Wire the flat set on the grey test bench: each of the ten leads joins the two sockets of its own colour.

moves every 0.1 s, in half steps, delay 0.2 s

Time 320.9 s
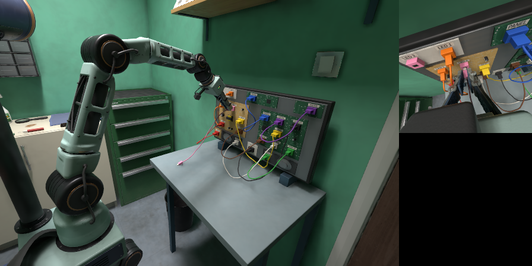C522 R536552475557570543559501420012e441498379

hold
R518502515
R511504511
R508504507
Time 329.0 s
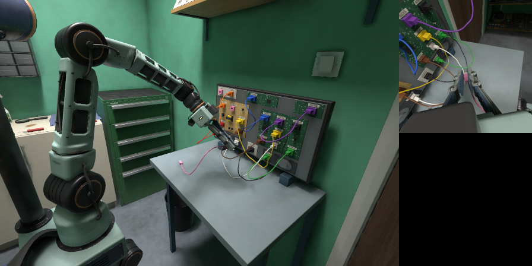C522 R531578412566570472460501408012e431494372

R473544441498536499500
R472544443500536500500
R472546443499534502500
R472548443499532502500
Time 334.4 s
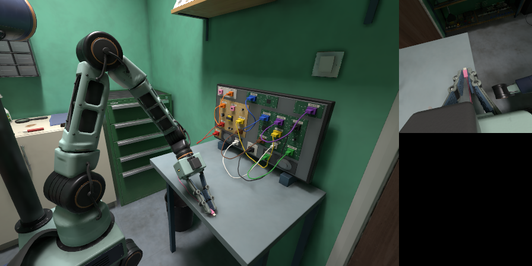C522 R511616373546570445424500435012e435497380

hold
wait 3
R514476509500496500500
R530452522500492500500
R545436534500484500500
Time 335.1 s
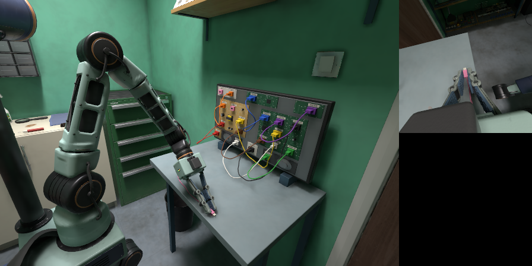C522 R513612375547570447425500434012e435497379

R553432546500474500500
R555430553500468500500
R555432557500464500500
R551434562500462500500
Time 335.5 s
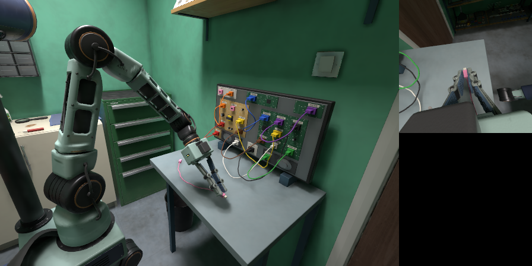C522 R523599383555570455437500422012e432494371

R544438564501464498500
R538442563501464498500
R535446567502462501500
R530448569502462501500
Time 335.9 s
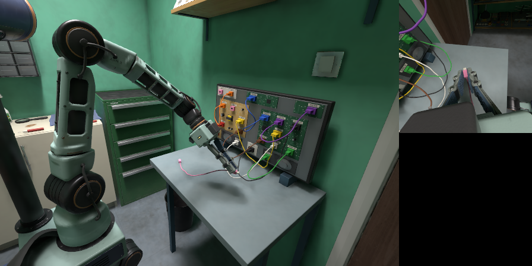C522 R533585397565570472461500408012e430493366

R522452572500464500500
R515454574501464498500
R510454574503462499500
R505456577502462501500
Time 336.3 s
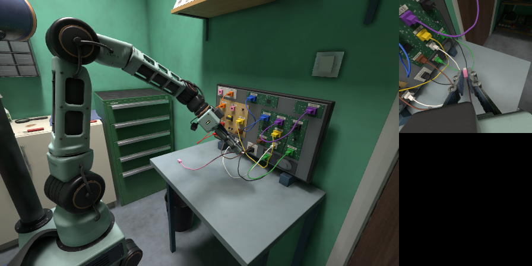C522 R538575413570571491488500401012e429492364

R499460581500464500500
R494464583500464500500
R489464586503462499500
R487464587503462499500
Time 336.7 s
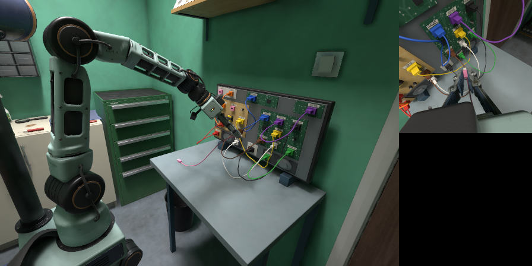C522 R538565431570571511516500401012e429492364

R483464590502464501500
R482464594500464500500
R483464596501464498500
R486468593503468499500
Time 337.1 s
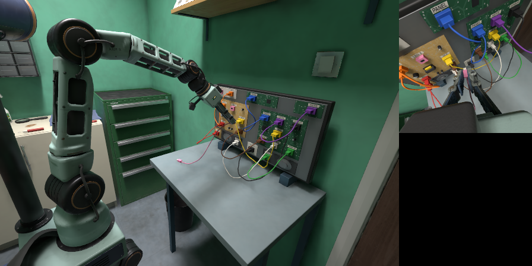C522 R535557450564571530542501409012e430493367

R489474586503474499500
R494484568502484501500
R497494548500494500500
R499500525
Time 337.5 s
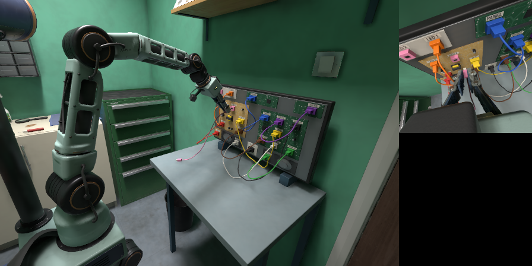C522 R532551470557570542558501419012e435495373

hold
hold
hold
hold
